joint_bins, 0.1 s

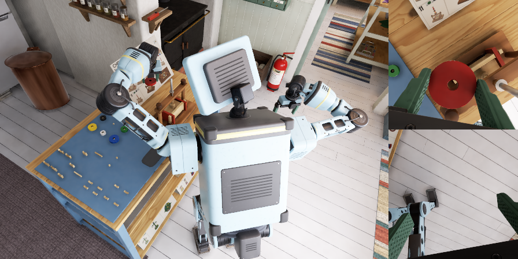R joints 134 90 -83 137 -77 102 -132, 326 -380 939, 1 -1 -100, 1 -100 1, 110. L joints 9 134 38 100 119 -75 38, 526 333 1099, 31 2 -95, 5 -100 -1, 58. Torso joints 334. Base. Camera -501 345 1892, 63 -16 -76, -20 -98 4

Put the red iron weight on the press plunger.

128 128 128 128 128 128 128 255 120 133 143 125 127 121 137 114 128 128 128 128
